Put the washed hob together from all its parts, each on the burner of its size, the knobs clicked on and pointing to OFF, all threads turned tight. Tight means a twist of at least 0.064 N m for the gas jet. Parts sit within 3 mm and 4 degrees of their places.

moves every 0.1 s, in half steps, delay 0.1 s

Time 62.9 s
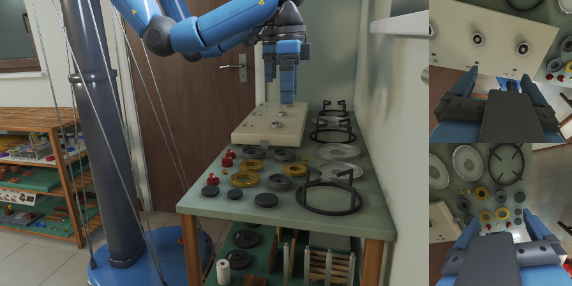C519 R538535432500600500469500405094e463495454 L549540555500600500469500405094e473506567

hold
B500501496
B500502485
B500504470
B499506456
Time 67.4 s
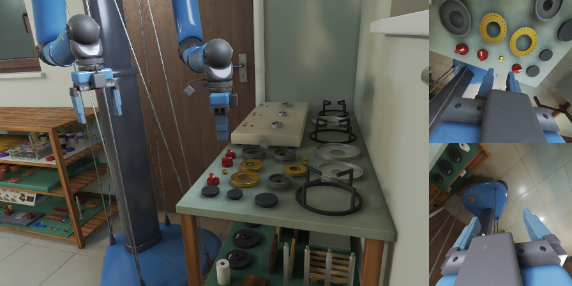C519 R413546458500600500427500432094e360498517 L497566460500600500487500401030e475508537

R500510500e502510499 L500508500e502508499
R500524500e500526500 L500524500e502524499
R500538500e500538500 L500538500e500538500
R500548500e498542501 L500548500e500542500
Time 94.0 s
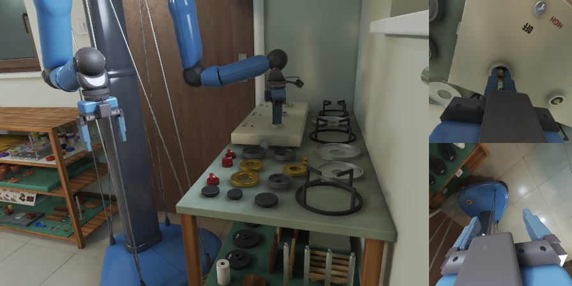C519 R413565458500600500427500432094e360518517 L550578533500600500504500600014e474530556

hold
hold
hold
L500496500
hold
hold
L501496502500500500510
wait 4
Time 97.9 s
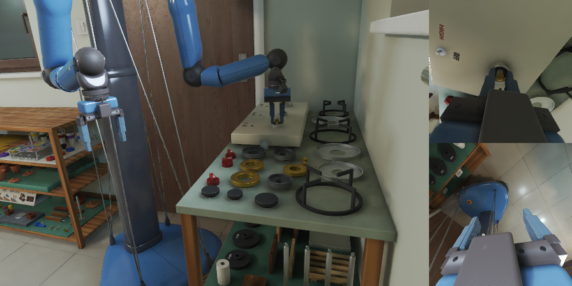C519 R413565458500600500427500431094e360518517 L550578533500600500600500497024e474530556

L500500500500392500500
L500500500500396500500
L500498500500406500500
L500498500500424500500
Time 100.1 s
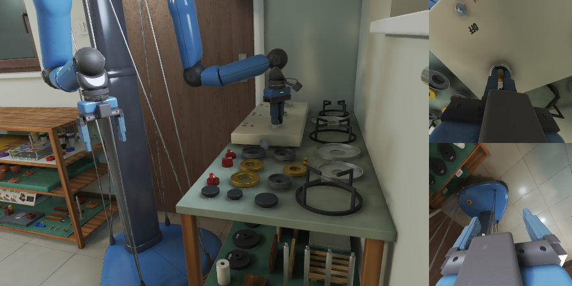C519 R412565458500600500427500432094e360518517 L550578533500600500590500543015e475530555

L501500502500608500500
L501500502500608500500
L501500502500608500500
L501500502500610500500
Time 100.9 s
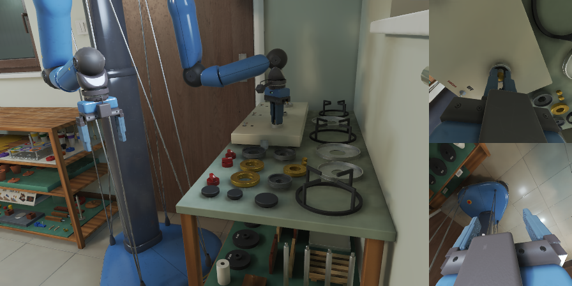C519 R412565458500600500427500431094e360518517 L550578533500600500536500407015e474530556

L501500502500608500500
L501500502500610500500
L501500502500610500500
L501500502500608500500
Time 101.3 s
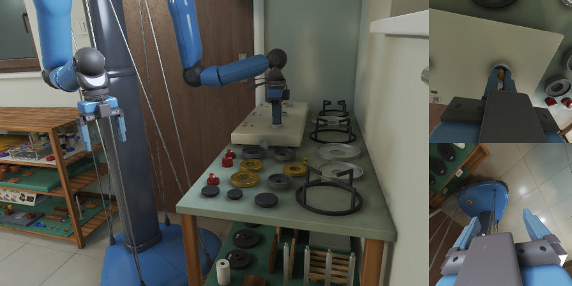C519 R412565458500600500427500431094e360518517 L550578533500600500456500410015e474530556

L501500502500608500500
L501500502500604500500
L501500502500594500500
L503500500500578500500
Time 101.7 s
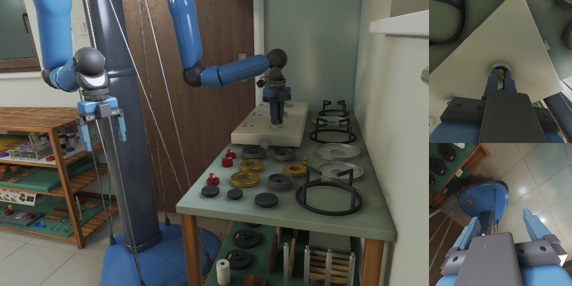C519 R412565458500600500427500431094e360518517 L550578533500600500403500476015e474530556

L502500499500544500500
hold
hold
L501500502500502500510
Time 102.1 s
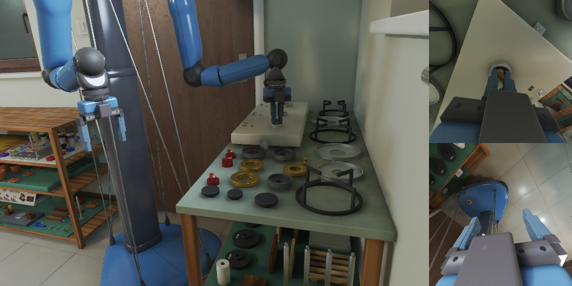C519 R412565458500600500427500431094e360518517 L550578533500600500400500495014e475530556

L501500502500502500509
hold
hold
hold
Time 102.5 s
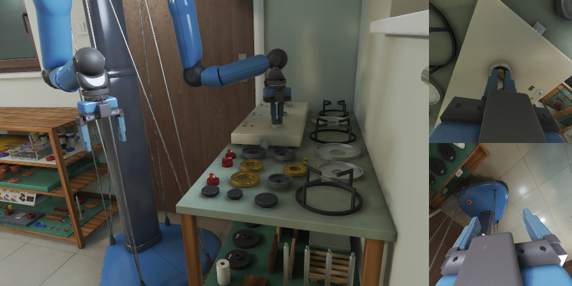C519 R412565458500600500427500432094e360518517 L550578533500600500400500496019e475530556

L500500500
hold
hold
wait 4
L499486498
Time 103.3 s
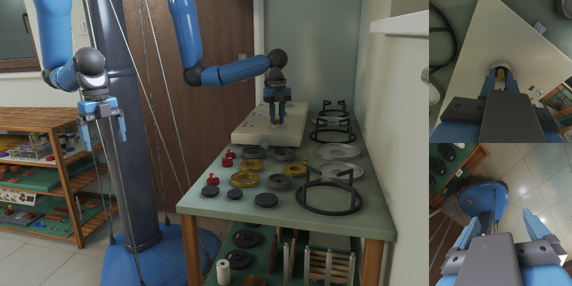C519 R413565458500600500427500431094e360518517 L550578533500600500400500496023e475530556

L499472496502500499506
L502470486
L503476473
L505488449
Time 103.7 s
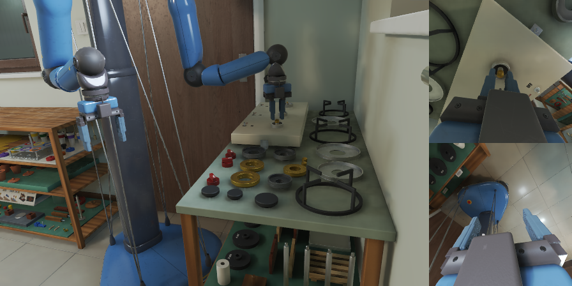C519 R412565458500600500427500431094e360518517 L551574531500600500400500496023e476530555

L508502425
L509512407
L512516397
L512518393
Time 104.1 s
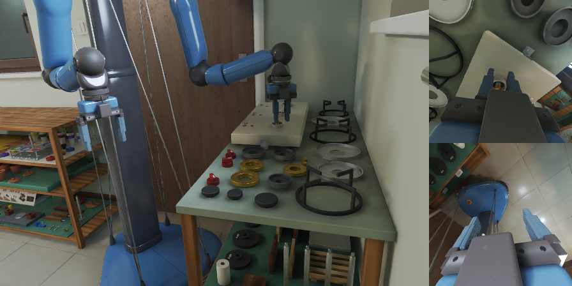C519 R413565458500600500427500431094e360518517 L552573516500600501400500496029e482529551

L513518392
L512518393
L512518393
L513518395
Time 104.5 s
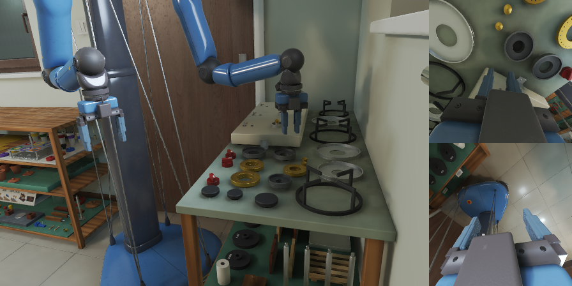C519 R413565458500600500427500431094e360518517 L555578492500600501400500496029e491526540

L511518399497500500500
L508520413
L508520433
L506520461
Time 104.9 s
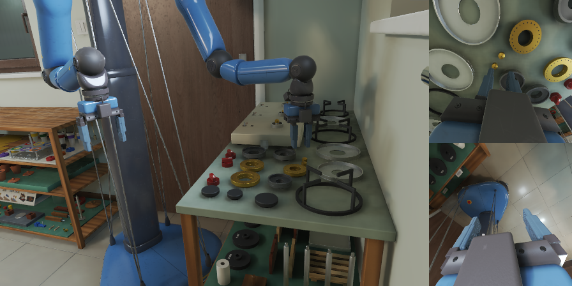C519 R413565458500600500427500431094e360518517 L557583468500600501400500496029e502517524

L503518483
hold
L500502500
hold
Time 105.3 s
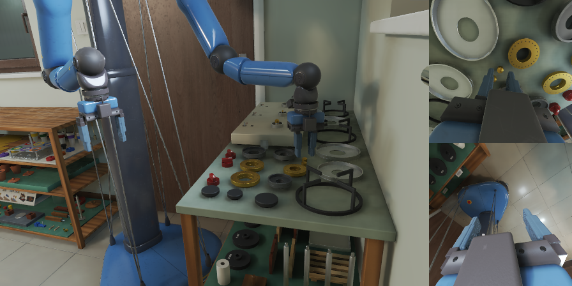C519 R413565458500600500427500431094e360518517 L558586465500600500400500496029e503516522

hold
hold
hold
L500508503
L500518503
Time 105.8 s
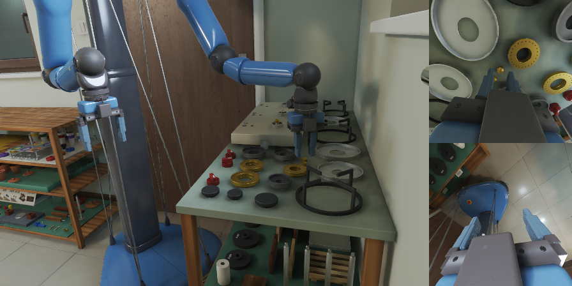C519 R413565458500600500427500432094e360518517 L558586465500600500400500496029e503516522

L500526503
L500530503
L498528501
L500520500
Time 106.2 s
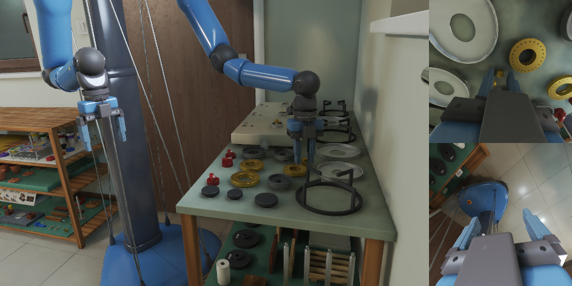C519 R413565458500600500427500431094e360518517 L558593465500600500400500496029e503515521

L500510500
L500502500
hold
L500498500500500500470
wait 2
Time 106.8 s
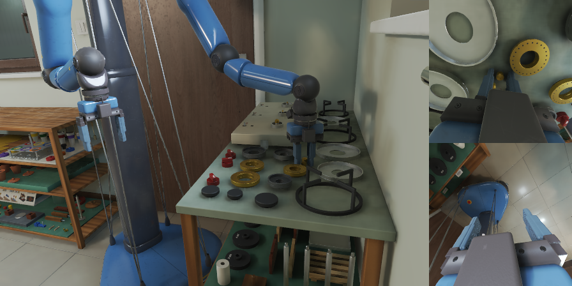C519 R413565458500600500427500431094e360518517 L558594465500600500400500496029e504515521

hold
hold
hold
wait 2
L501486502
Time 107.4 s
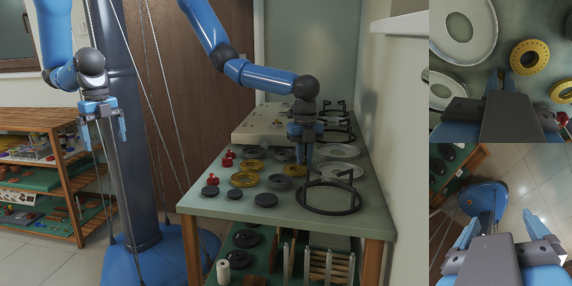C519 R413565458500600500427500431094e360518517 L558594465500600500400500496015e504515521

L501472504
L501464512500498500500
L500460520
L502466523500492500500
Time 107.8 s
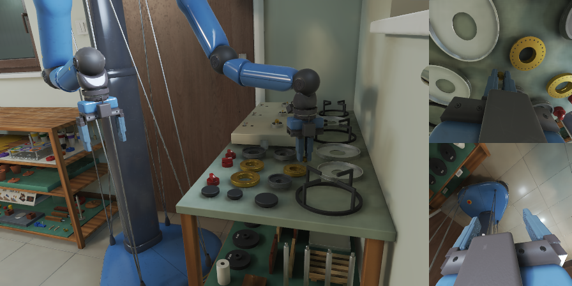C519 R413565458500600500427500431094e360518517 L558588467500600500400500495015e502517524

L503472528500484500500
L505466541500478500500
L505458558501474502500
L507450574501470502500
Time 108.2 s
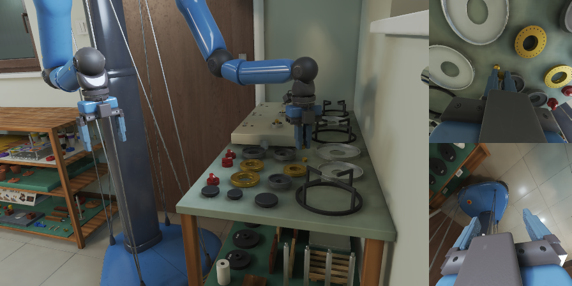C519 R413565458500600500427500432094e360518517 L558581473500600500401500485015e500520528

L506446584500468500500
L506454584500470500500
L507466579503474500500
L506480563503478500500
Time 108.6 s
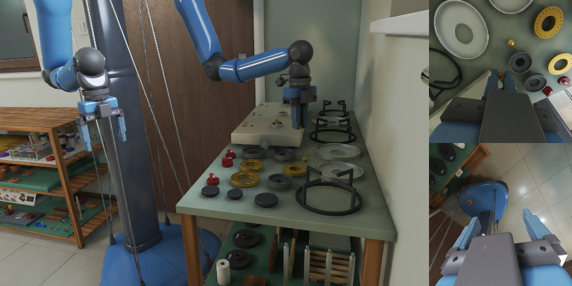C519 R412565458500600500427500431094e360518517 L560569493500600499408500460015e495524539

L504488546500480500500
L505492548500474500500
L506492560501468502500
L507494574501466502500
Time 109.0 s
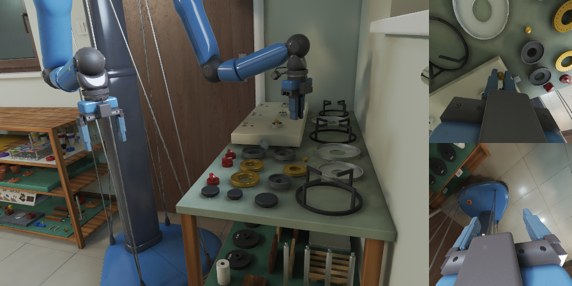C519 R413565458500600500427500432094e360518517 L561567505500600500418500443015e493526544

L508496583500464500500
L508500586502464499500
L508500586502464499500
L508500586500464500500
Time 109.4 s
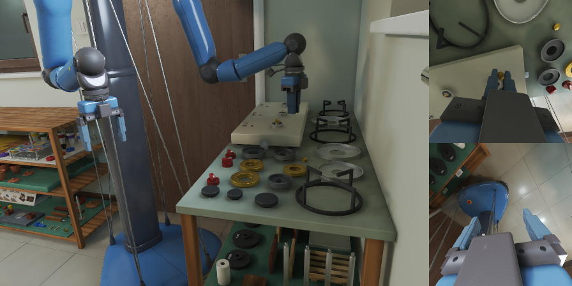C519 R413565458500600500427500431094e360518517 L563566523500600500436500423015e490527550

L508500586500466500500
L508500586503466500500
L508500586503464500500
L508500586500464500500
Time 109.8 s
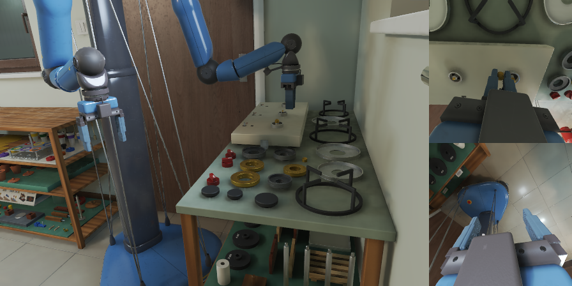C519 R413565458500600500427500432094e360518517 L565566543500600500459500409015e488528555

L508500586500464500500
L508498583502466499500
L509498577502468499500
L506500560500472500500
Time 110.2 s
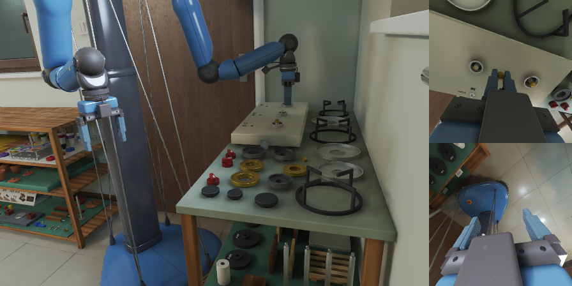C519 R413565458500600500427500431094e360518517 L566566559500600500482500402015e489528558

L503500542501476502500
L503500528503482500500
L502502520502488499500
L501506522500492500500
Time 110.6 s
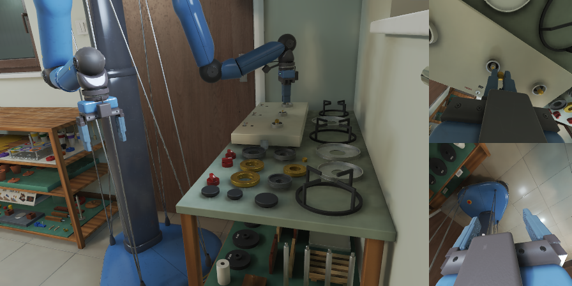C519 R413565458500600500427500432094e360518517 L567566570500600500502500400015e490527560

L502510523
L502512516
L500512507
hold
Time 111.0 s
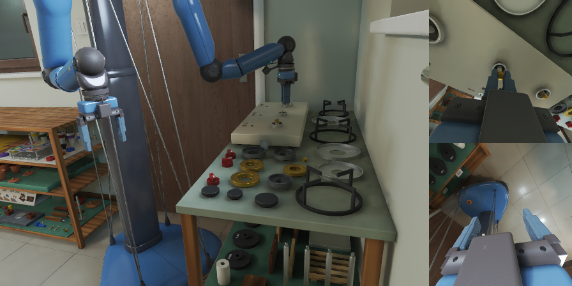C519 R413565458500600500427500431094e360518517 L567568574500600500505500400015e491527561

L500502500
hold
hold
L492508499
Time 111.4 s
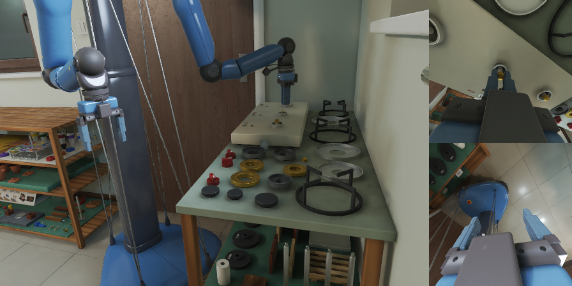C519 R413565458500600500427500431094e360518517 L567569574500600500505500400015e491527561

L486518498
L486520498
L489518498
L494516499
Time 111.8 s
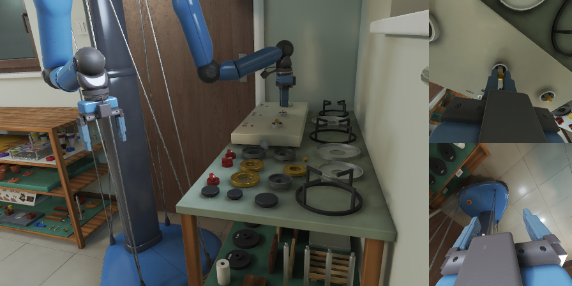C519 R413565458500600500427500431094e360518517 L565573574500600500505500400015e488528561

L498516501
L500514500
L500512500
L500508500
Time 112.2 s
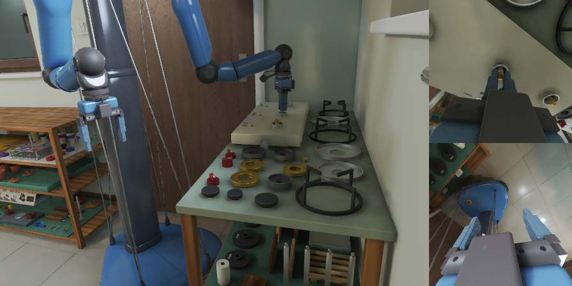C519 R413565458500600500427500431094e360518517 L565576574500600500505500400015e487528560

hold
hold
hold
L500502500499516498500
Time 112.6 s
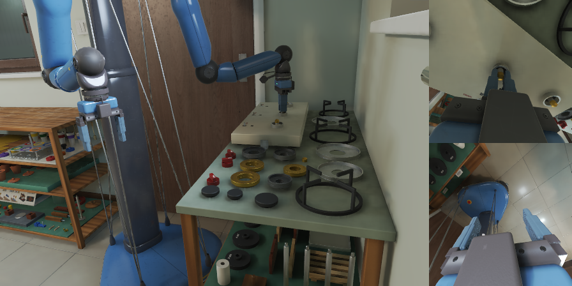C519 R412565458500600500427500431094e360518517 L564577574500600500505500400014e487528560

L500502500499536498500
L500502500500564500500
L500502500500590500500
L500502500500600500500
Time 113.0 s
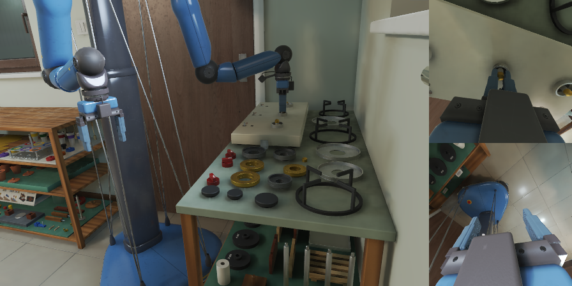C519 R412565458500600500427500431094e360518517 L564577574500600500469500405014e486528560

L500502500500602500500
L500502500500602500500
L500502500500602500500
L500502500500604500500
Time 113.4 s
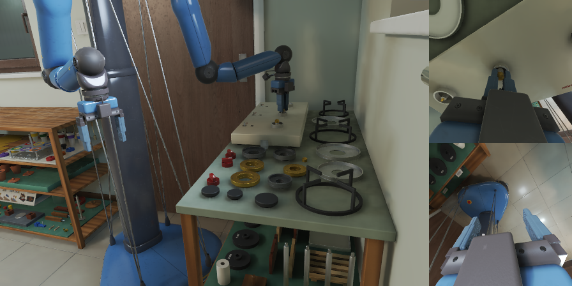C519 R412565458500600500427500431094e360518517 L565577574500600500411500454014e486528560

L500502500500604500500
L500502500500602500500
L500502500500602500500
L500502500500602500500
